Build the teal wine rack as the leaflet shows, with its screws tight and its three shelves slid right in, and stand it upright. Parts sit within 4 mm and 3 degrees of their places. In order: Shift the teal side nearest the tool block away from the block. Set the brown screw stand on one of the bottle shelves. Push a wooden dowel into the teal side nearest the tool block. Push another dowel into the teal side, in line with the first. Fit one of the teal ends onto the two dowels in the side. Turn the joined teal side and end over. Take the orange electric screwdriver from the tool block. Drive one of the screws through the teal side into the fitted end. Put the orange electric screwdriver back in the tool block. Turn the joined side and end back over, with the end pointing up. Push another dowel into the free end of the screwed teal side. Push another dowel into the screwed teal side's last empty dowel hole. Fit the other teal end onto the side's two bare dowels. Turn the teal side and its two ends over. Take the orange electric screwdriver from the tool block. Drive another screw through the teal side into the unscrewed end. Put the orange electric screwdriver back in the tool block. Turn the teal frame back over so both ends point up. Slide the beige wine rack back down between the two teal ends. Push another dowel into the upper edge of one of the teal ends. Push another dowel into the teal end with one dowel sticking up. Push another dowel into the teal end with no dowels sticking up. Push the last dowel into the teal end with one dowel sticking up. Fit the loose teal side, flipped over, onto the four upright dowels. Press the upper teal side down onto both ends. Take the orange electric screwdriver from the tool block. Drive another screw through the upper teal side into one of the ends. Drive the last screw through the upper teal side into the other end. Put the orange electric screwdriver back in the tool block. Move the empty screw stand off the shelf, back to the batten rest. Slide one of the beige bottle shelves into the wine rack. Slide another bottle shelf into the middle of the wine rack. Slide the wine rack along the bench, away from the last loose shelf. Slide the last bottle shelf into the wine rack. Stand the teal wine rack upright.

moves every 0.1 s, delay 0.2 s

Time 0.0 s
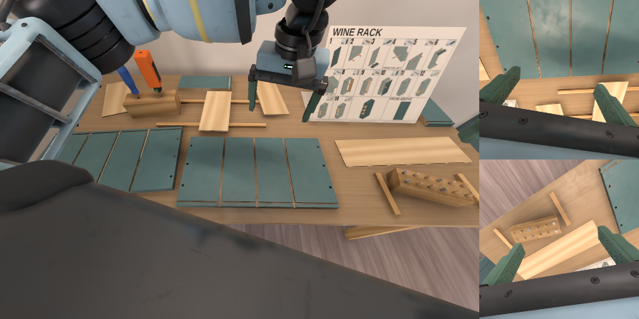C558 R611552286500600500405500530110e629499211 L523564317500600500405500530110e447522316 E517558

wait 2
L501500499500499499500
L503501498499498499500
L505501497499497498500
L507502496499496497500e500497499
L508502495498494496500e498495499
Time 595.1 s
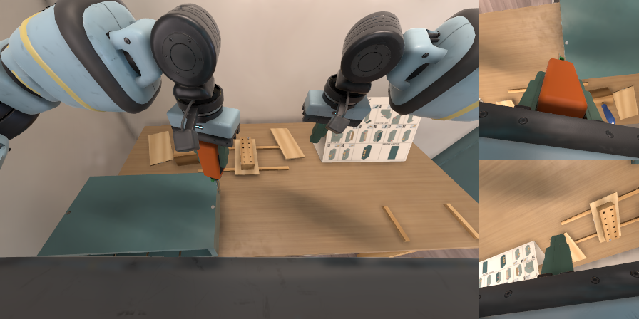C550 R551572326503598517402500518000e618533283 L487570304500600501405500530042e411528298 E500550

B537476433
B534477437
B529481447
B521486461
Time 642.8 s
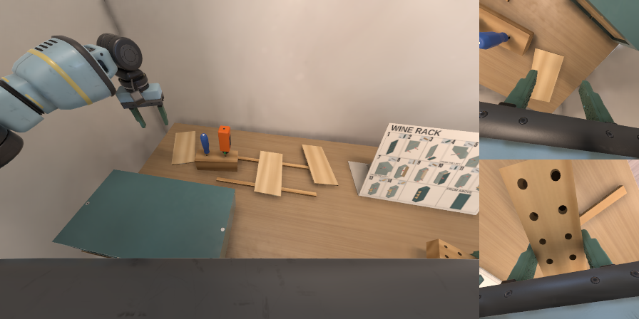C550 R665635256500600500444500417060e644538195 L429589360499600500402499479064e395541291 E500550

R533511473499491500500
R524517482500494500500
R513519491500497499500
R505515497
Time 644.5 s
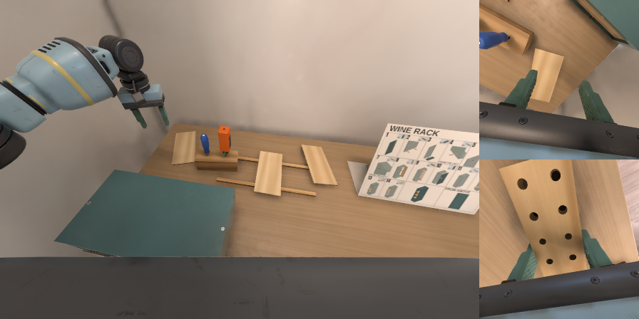C550 R680651244500600500456500410060e645543201 L429589361499600500402499479064e395541291 E500550

hold
hold
R501500500
hold
hold
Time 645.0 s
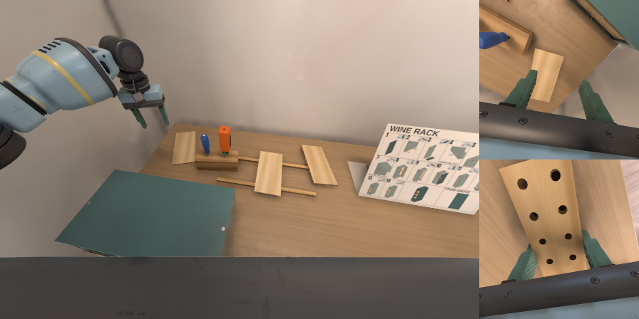C550 R681651244501600500456500410060e646543201 L429590361499600500402499479064e396541292 E500550

hold
R499501500500500500520
R499502499
R499503499
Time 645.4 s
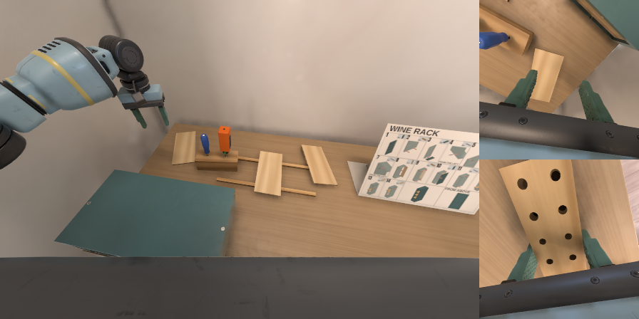C550 R681651244500600500456500410060e646543201 L429589361499600500402499479064e395541292 E500550

R500502499
hold
hold
R500499500
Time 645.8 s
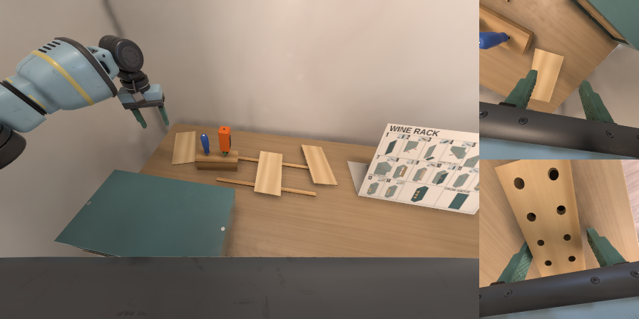C550 R681652244500600500456500410080e646543201 L429589361499600500402499479064e395541292 E500550

R500493500
R500486500
R499473500
R499462500
R500463500
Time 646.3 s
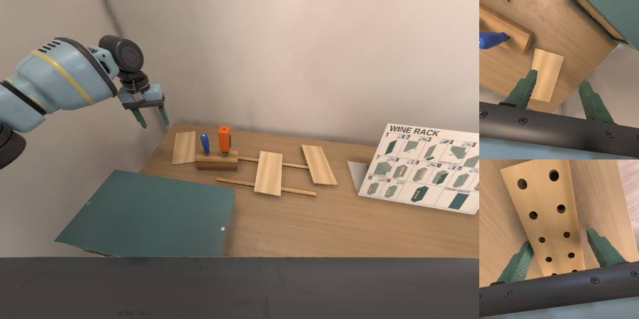C550 R680648244500600500456500410080e645541197 L429589361499600500402499479064e395541292 E500550

R500473500
R500486501
R501495500
hold
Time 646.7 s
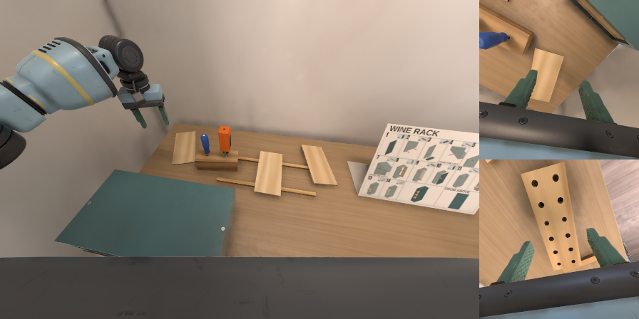C550 R680634244501600500456501410080e643537192 L429589361499600500402499479064e395541292 E500550

R500500500
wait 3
R499501501
hold
hold
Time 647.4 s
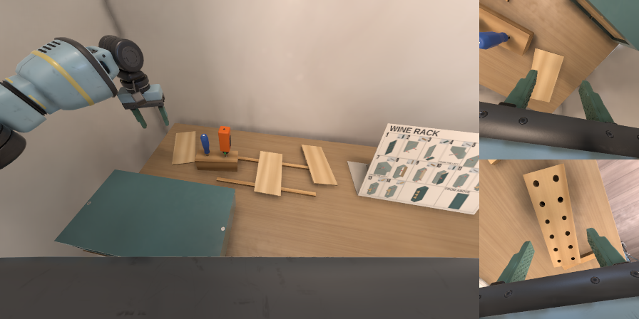C550 R680634244500600500456500410080e642537192 L429589361499600500402499479064e395541292 E500550

hold
R494500502 L500496500
R486500506 L501490500
R474500511e499499497 L501481500
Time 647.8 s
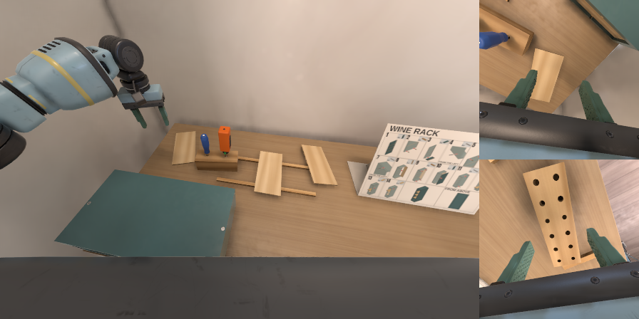C550 R679634245500600500456500410080e642537192 L429589361499600500402499479064e395541292 E500550

R463500516e499499498 L500474500
R456500518e500498501 L500472500
R454500519500500501500e501498504 L499476500
R453500520e503500508 L500483500
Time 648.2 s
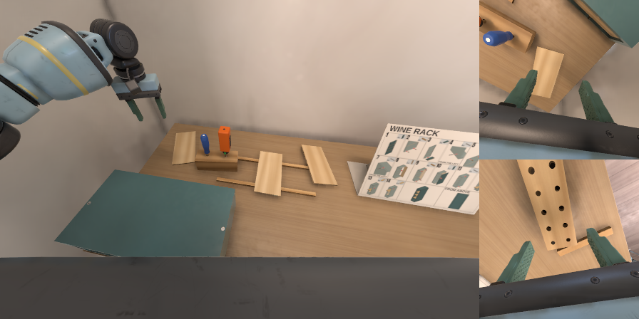C550 R665634250501600500456500410080e642536191 L429579361499600500402499479064e396537292 E500550

R453501520e504502511 L500492500
R453500520e504504512
R453500520
R453499520
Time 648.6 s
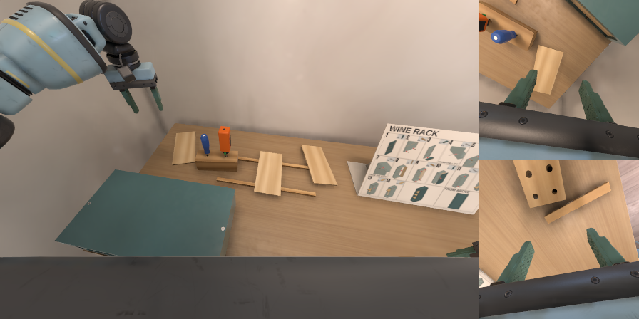C550 R645634259500600500456500410080e644536195 L429574361499600500402499479064e397534292 E500550

R454500519
R455501519
R458501518
R468500513
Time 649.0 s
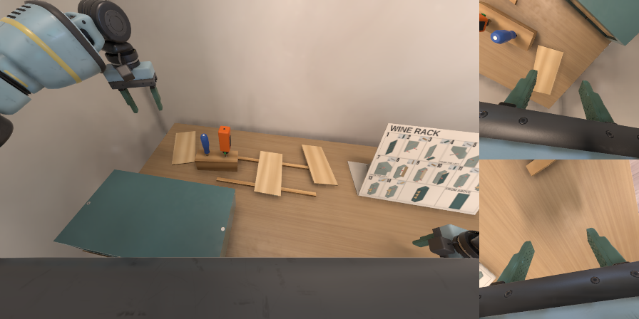C550 R625634267501600500456500410080e646539205 L429574361499600500402499479064e397534292 E500550

R480500508
R491500504
hold
R500500500
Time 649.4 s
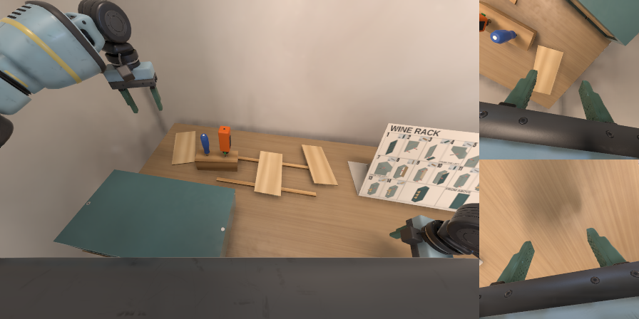C550 R615634272500600500456500410080e647542212 L429574361499600500402499479064e397534292 E500550

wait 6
L500501500
B500498499
B500495498
B501493496
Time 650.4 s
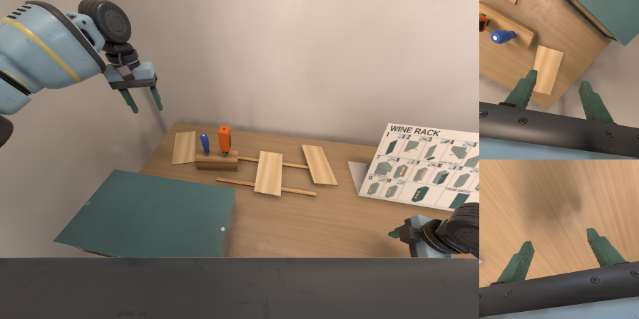C550 R615634272500600500456500410080e648542212 L429574361499600500402499479064e397534292 E500550

B501491495
B501488494
B501486493
B501484492
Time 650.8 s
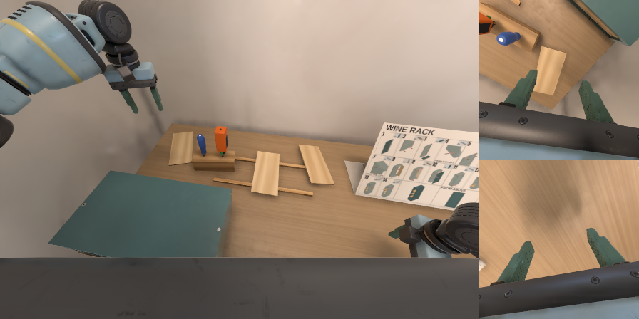C550 R616634272500600500456500410080e648542211 L429574360499600500402499479064e398534292 E500550

B502482491
B502479490
B502477489
B502476488
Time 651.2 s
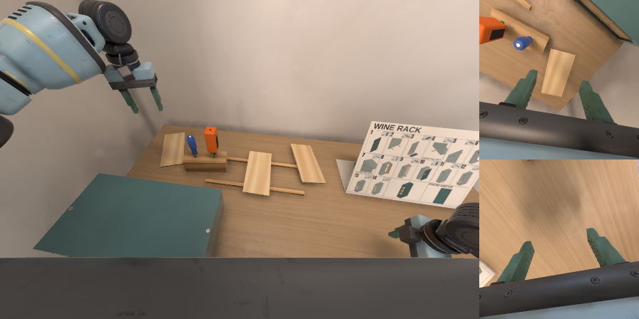C550 R616634272500600500456500410080e649542211 L429574361499600500402499479064e399534293 E500550

B502474487
B502472486
B502470485
B502469484
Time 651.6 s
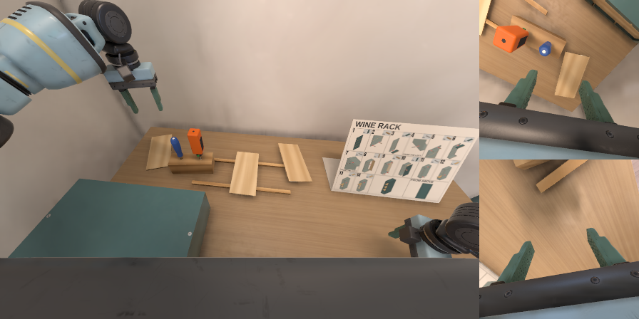C550 R616634272500600500456500410080e649542211 L429574361499600500402499479064e399534293 E500550

B502467483
B503465483
B503464482
B503464482
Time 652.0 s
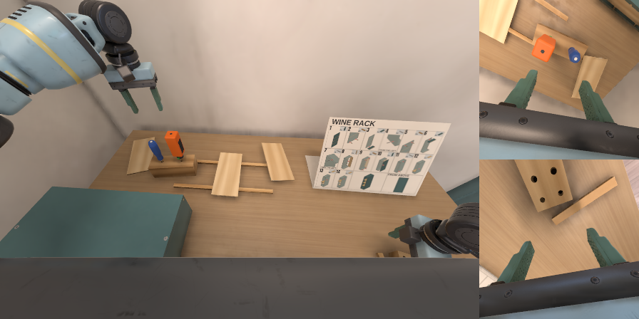C550 R616634272500600500456500410080e649542211 L429574361499600500402499479064e400534293 E500550

B503463481
B503461481
B502460480
B502460480
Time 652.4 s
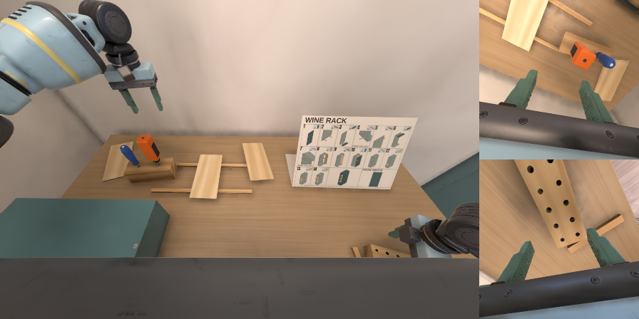C550 R616634272500600500456500410080e650542211 L429574361499600500402499479064e400534293 E500550

B503460480
B503460480
B503459479
B503459479
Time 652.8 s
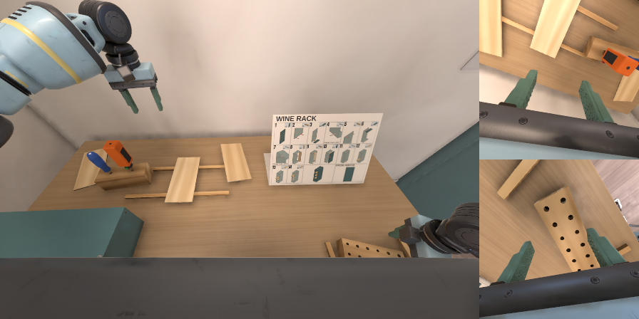C550 R615634272500600500456500410080e649542211 L429574361499600500402499479064e400534293 E500550

B503459480
B503459480
B503460480
B503461480
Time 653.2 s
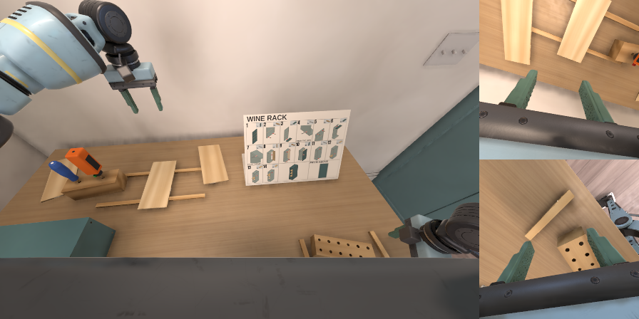C550 R615634272500600500456500410080e649542211 L429574361499600500402499479064e400534293 E500550

B503461480
B503462481
B503463481
B502464482
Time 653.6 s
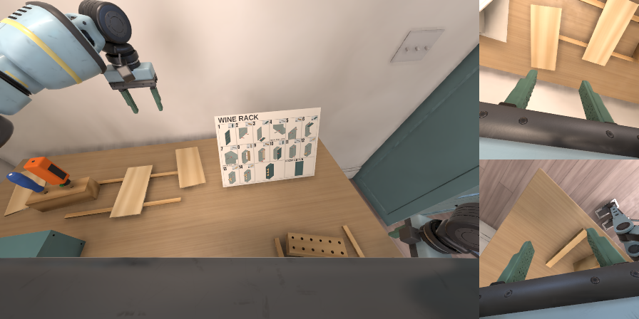C550 R615634272500600500456500410080e649542211 L429574361499600500402499479064e400534293 E500550

B502464482
B503466483
B503468484
B502469485
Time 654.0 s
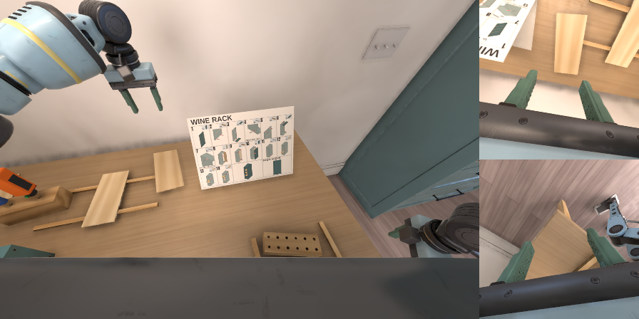C550 R615634272500600500456500410080e649542211 L429574361499600500402499479064e399534293 E500550

B502471485
B502473486
B502474487
B502476488
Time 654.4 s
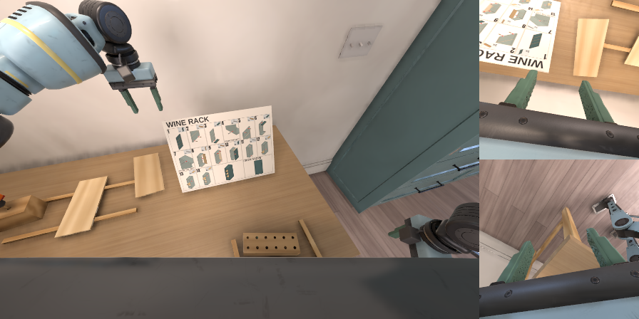C550 R615634272500600500456500410080e648542211 L429574361499600500402499479064e399534293 E500550

B502478489
B502480490
B501483492
B501485493
